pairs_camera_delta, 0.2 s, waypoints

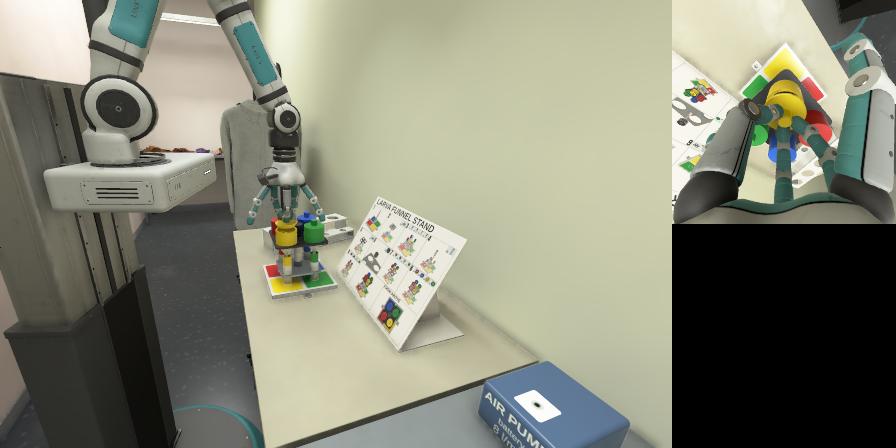R -136 -21 843, -2 95 32, -23 -32 92, 14, tips 0 -14 146, 93 -30 143, 10 13 147, -9 11 146, -93 -31 143. Base. Camera 473, 2 -95 -32

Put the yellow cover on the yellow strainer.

position x=+0 y=+4 z=+1 rotation rx=+0.0 ry=+0.0 rz=+0.0 grip=-14 thumb thumb_x=+0 thumb_y=+5 thumb_z=-2 index index_x=+0 index_y=+0 index_z=+0 middle middle_x=-4 middle_y=-4 middle_z=-2 ring ring_x=+3 ring_y=-3 ring_z=-2 little little_x=+0 little_y=+0 little_z=+0 | base forward=+0 left=+0 turn_left=+0.0
